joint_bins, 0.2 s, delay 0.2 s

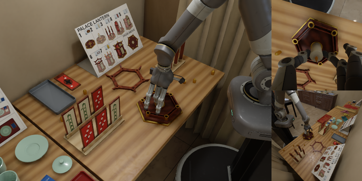R joints 5 23 -7 130 -2 31 -95, 457 -77 93, 1 0 -100, 33 94 0, 34, tips 0 -31 176, 30 95 176, 0 27 178, -30 96 176. Torso joints 756. Base. Camera 457 806 969, 10 -71 -69, -99 -16 2

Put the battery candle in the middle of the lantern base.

128 130 128 128 129 126 128 33 128 128 128 128 128 128 128 128 128 128 128 128 128 128 128 128
